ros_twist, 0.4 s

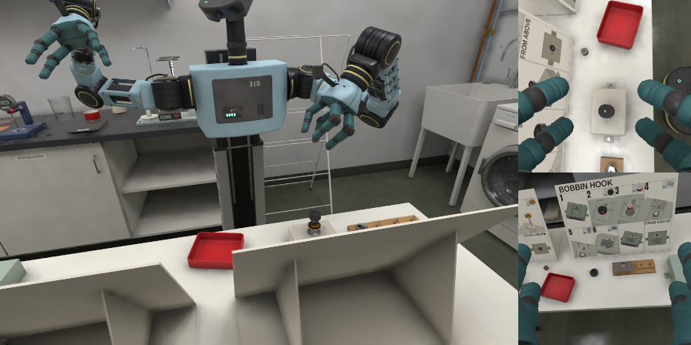R 316 -404 445, 86 1 -51, -7 -99 -14, 112, tips 19 -66 131, 19 66 131, -19 66 131, -19 -66 131. L 510 70 272, 9 -62 -78, -99 2 -14, 48, tips 19 30 115, 19 -33 119, -19 -33 119, -19 33 119. Base. Camera 1021 -173 485, -87 20 -46, 25 97 -4

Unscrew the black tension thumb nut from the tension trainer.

right_twist: {linear: {x: 0.000, y: 0.000, z: 0.000}, angular: {x: 0.00, y: 0.00, z: 0.00}}
right_gripper: {position: 0.112}
right_thumb: {thumb_x: 0.000, thumb_y: 0.000, thumb_z: 0.000}
right_index: {index_x: 0.000, index_y: 0.000, index_z: 0.000}
right_middle: {middle_x: 0.000, middle_y: 0.000, middle_z: 0.000}
right_ring: {ring_x: 0.000, ring_y: 0.000, ring_z: 0.000}
left_twist: {linear: {x: 0.030, y: 0.004, z: -0.130}, angular: {x: 0.54, y: 0.00, z: -0.23}}
left_gripper: {position: 0.026}
left_thumb: {thumb_x: 0.000, thumb_y: -0.019, thumb_z: -0.006}
left_index: {index_x: 0.000, index_y: 0.016, index_z: -0.008}
left_middle: {middle_x: 0.000, middle_y: 0.016, middle_z: -0.008}
left_ring: {ring_x: 0.000, ring_y: -0.016, ring_z: -0.008}
cmd_vel: {linear: {x: 0.000, y: 0.000}, angular: {z: 0.000}}
